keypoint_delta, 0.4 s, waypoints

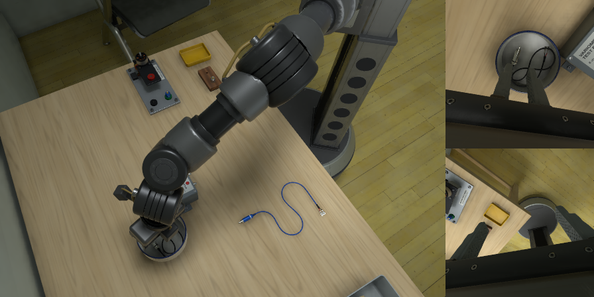R -144 621 989, 0 100 0, 20 0 98, 110. L -146 793 238, -17 98 2, 66 10 75, 24. Camera 871, 0 87 50, 100 0 0

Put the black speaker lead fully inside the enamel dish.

R500500500500500501500500501 L502436500501500499501500499
